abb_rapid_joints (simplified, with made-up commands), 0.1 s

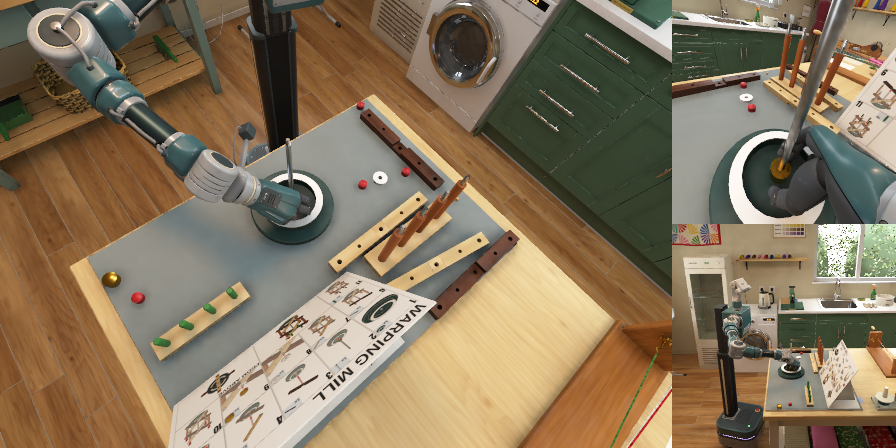R joints 78 60 -93 90 121 -50 -23, 528 -170 49, -31 29 -91, 71 71 -2, 41, tips 14 18 124, 24 75 126, 6 75 125, -10 41 66, -21 39 59. Torso joints 719. Base. Camera 882 -275 726, -35 24 -91, 40 91 9
MoveAbsJ [78.0,59.7,-92.9,89.8,121.4,-49.8,-23.4], v10, fine, tool0;
g_MoveTo 41.2;
Set_thumb [14.5,18.3,124.2];
Set_index [23.9,74.6,125.6];
Set_middle [6.1,74.5,125.2];
Set_ring [-9.8,40.7,66.2];
Set_little [-21.0,39.1,59.4];
Set_torso [719.5];
Set_base [0.0,0.0,0.0];

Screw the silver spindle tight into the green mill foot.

MoveAbsJ [77.8,49.2,-90.2,74.3,128.3,-71.5,-48.9], v800, fine, tool0;
g_MoveTo 41.0;
Set_thumb [14.6,18.3,124.2];
Set_middle [6.1,74.0,125.2];
Set_ring [-9.9,40.7,66.3];
Set_little [-21.6,39.2,59.1];
Set_base [-0.1,0.0,0.0];
